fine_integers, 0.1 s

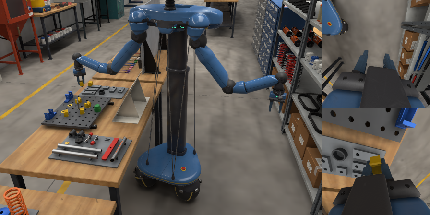R 128 -763 120, 0 0 -100, 63 -77 0, 28. L 38 745 148, 0 1 -100, 0 100 1, 47. Base. Camera 1751 735 1028, -79 -37 -48, -42 91 -2
12843,-76346,12031,29558,10558,-41,2761,3776,74504,14755,-59,-31377,-225,4736,0,0,0

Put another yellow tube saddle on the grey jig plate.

17386,-75256,12881,28201,13784,-54,1661,3732,74516,14745,-59,-31385,-217,4736,13,-1,1
